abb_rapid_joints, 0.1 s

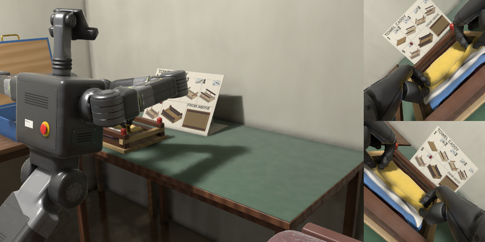R joints 103 1 -96 116 -130 97 -71, 400 103 848, 10 0 -100, 99 10 10, 2, tips 18 42 122, 24 59 126, 8 59 125, -10 43 57, -22 41 51. L joints 94 88 -88 138 58 -54 46, 414 287 850, 10 -3 -99, -96 25 -10, 0, tips 16 -41 123, 25 -56 126, 6 -55 125, -10 -43 56, -22 -42 51. Torso joints 181. Base. Camera -666 -1139 1349, 73 62 -29, 64 -76 -3
T_ROB_R: MoveAbsJ [103.1,0.6,-96.1,115.5,-129.8,97.5,-71.5], vmax, fine, tool0;
T_ROB_R: g_MoveTo 2.3;
T_ROB_R: Set_thumb [17.6,41.6,122.3];
T_ROB_R: Set_index [24.3,58.9,125.6];
T_ROB_R: Set_middle [7.6,58.9,125.2];
T_ROB_R: Set_ring [-10.4,42.7,56.6];
T_ROB_R: Set_little [-21.8,41.4,51.3];
T_ROB_L: MoveAbsJ [93.9,88.3,-88.4,138.3,57.6,-54.0,45.8], vmax, fine, tool0;
T_ROB_L: g_MoveTo 0.0;
T_ROB_L: Set_thumb [16.1,-41.5,122.9];
T_ROB_L: Set_index [25.5,-56.4,125.9];
T_ROB_L: Set_middle [6.1,-55.1,124.6];
T_ROB_L: Set_ring [-10.1,-42.6,56.1];
T_ROB_L: Set_little [-22.1,-41.8,51.2];
Set_torso [180.6];
Set_base [0.0,0.0,0.0];

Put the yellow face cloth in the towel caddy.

T_ROB_R: MoveAbsJ [102.9,0.5,-96.4,115.5,-130.0,97.4,-71.4], vmax, fine, tool0;
T_ROB_R: g_MoveTo 6.6;
T_ROB_R: Set_thumb [14.6,31.6,124.3];
T_ROB_R: Set_index [23.3,61.9,125.6];
T_ROB_R: Set_middle [6.6,62.9,125.2];
T_ROB_R: Set_ring [-10.4,40.7,64.6];
T_ROB_R: Set_little [-21.8,40.4,56.3];
T_ROB_L: MoveAbsJ [93.8,88.5,-88.5,138.3,57.5,-53.8,45.8], vmax, fine, tool0;
T_ROB_L: g_MoveTo 4.8;
T_ROB_L: Set_thumb [15.1,-31.5,123.9];
T_ROB_L: Set_index [24.5,-62.4,124.9];
T_ROB_L: Set_middle [6.1,-62.1,124.6];
T_ROB_L: Set_ring [-10.1,-40.8,61.8];
T_ROB_L: Set_little [-21.1,-39.8,58.2];
Set_base [0.0,-0.2,0.0];
